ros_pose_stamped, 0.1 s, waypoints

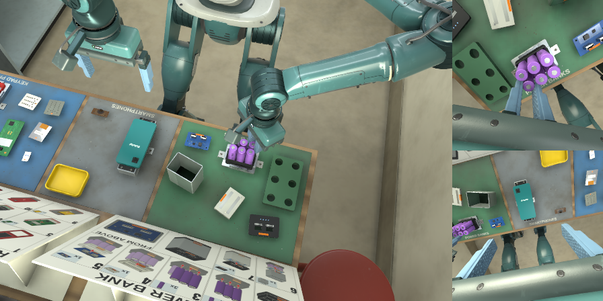R 406 -94 252, 0 0 -100, 0 -100 0, 110. L 379 188 75, 1 0 -100, -71 -70 -1, 17. Base. Camera 774 196 815, -44 -8 -90, -26 97 4
right_pose: {position: {x: 0.4057, y: -0.0943, z: 0.2518}, orientation: {x: -1.000, y: 0.000, z: 0.000, w: 0.000}}
right_gripper: {position: 0.1100}
left_pose: {position: {x: 0.3792, y: 0.1883, z: 0.0753}, orientation: {x: -0.923, y: 0.385, z: -0.008, w: 0.001}}
left_gripper: {position: 0.0172}
base: {forward: 0.0000, left: 0.0000, turn_left: 0.000}

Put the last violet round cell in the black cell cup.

left_pose: {position: {x: 0.3790, y: 0.1884, z: 0.0750}, orientation: {x: -0.923, y: 0.385, z: -0.008, w: 0.001}}
left_gripper: {position: 0.0101}
base: {forward: -0.0002, left: 0.0002, turn_left: 0.000}
